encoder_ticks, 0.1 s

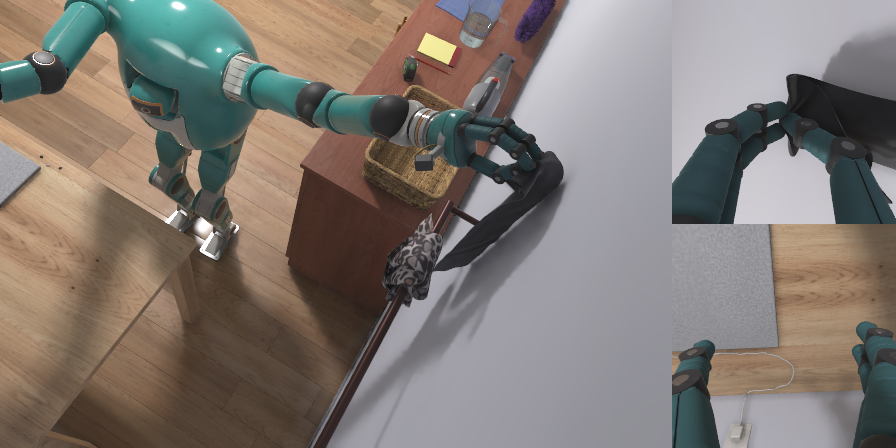R joints 119 -3 98 60 88 107 57, 582 -241 354, 0 0 -100, 0 100 0, 126, tips 0 -75 146, 12 74 147, -12 74 147. L joints 149 85 -73 23 -7 -28 35, 299 838 970, 21 84 50, 11 49 -87, 0, tips 0 7 146, 12 -5 147, -12 -5 147. Torso joints 474. Camera 806 723 1518, -46 -9 -89, -49 86 17
3401,2014,3169,2730,3049,3267,2693,126,0,-75,146,12,74,147,-12,74,147,3741,3020,1218,2312,1964,1727,2449,0,0,7,146,12,-5,147,-12,-5,147,474

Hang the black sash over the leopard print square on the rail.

3401,2013,3168,2730,3049,3267,2692,126,0,-75,146,12,74,147,-12,74,147,3737,3023,1223,2297,1978,1743,2439,0,0,-6,139,12,5,143,-12,4,142,474
